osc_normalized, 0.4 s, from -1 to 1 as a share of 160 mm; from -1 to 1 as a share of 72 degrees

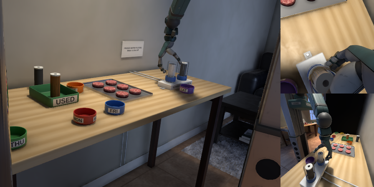R 414 -439 115, -60 -9 -80, 79 13 -60, 85, tips 15 -3 124, 21 97 125, 4 97 125. Camera -28 836 361, 41 -86 -30, -88 -46 11

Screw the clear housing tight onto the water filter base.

[-0.001, 0.005, -0.003, 0.000, -0.003, 0.681, -0.77, 0.000, 0.000, 0.000, 0.000, 0.000, 0.000, 0.000, 0.000, 0.000]
